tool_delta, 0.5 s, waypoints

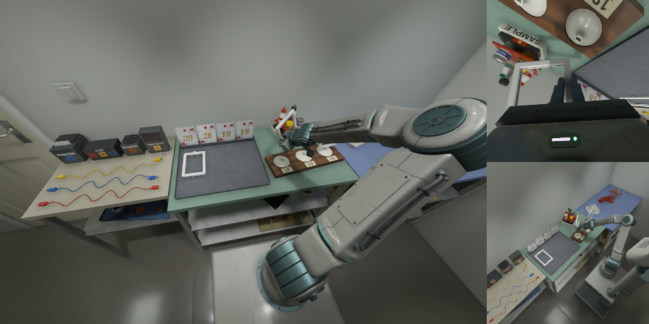R 199 546 626, -18 74 65, -66 40 -63, 13. Base. Camera 714, 0 74 67, 100 0 0

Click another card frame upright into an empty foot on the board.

R560449497496500562487 B500500500
